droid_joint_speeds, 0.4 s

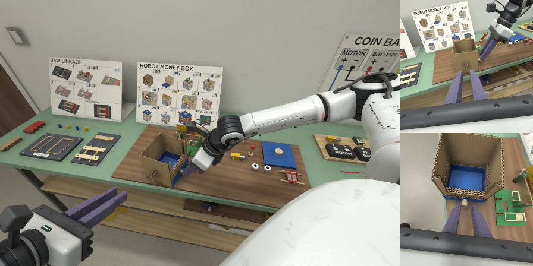R joints 81 72 -105 120 -122 45 34, 473 -272 55, 45 21 -87, 43 -90 0, 28. L joints 53 44 -75 124 -139 35 24, 447 -41 160, 43 -78 -46, -88 -48 0, 20. Torso joints 380. Base. Head -39 40. Camera 136 -53 558, 60 -48 -64, -63 -78 0

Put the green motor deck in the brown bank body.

[-0.04, 0.10, 0.11, -0.01, -0.19, 0.21, 0.57, 0.78, 0.00, 0.00, 0.00, 0.00, 0.00, 0.00, 0.00, 0.84, 0.000, 0.000, 0.000, 0.000, 0.00, 0.00]
